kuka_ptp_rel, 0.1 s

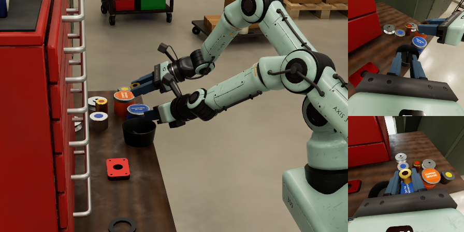R joints 59 27 -2 96 106 45 28, 354 -623 137, 87 -18 -45, -12 -98 15, 31. L joints -77 79 -36 71 150 15 46, 322 -460 129, 46 -75 -48, -85 -52 -1, 26. Torso joints 277. Camera 509 815 794, -17 -87 -46, -98 17 5

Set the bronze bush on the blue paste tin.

R: PTP_REL {A1 0.90, A2 1.73, A3 0.61, A4 0.16, A5 2.38, A6 2.86, A7 -1.42}
R: GRIP(0.2)
L: PTP_REL {A1 -0.53, A2 -3.84, A3 -0.67, A4 5.59, A5 -0.92, A6 0.46, A7 -0.15}
